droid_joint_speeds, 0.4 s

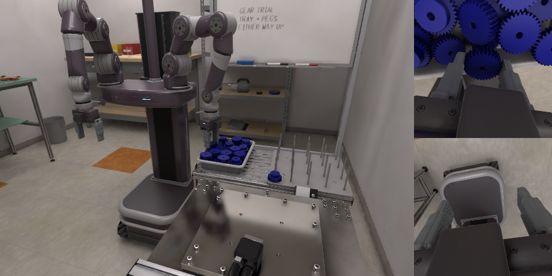R joints -17 22 33 116 0 9 17, 333 -106 131, 0 0 -100, 0 -100 0, 94. L joints 76 25 50 124 0 -19 -7, 103 360 63, 0 0 -100, 93 -35 0, 50. Torso joints 575. Base. Camera 1087 691 524, -87 -31 -39, -33 94 -2

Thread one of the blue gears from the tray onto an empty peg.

[-0.01, 0.00, 0.00, 0.00, -0.01, 0.01, 0.02, 0.00, 0.03, -0.32, -0.42, 0.13, 0.02, 0.59, 0.01, 0.55, -0.001, 0.000, 0.000, 0.000]
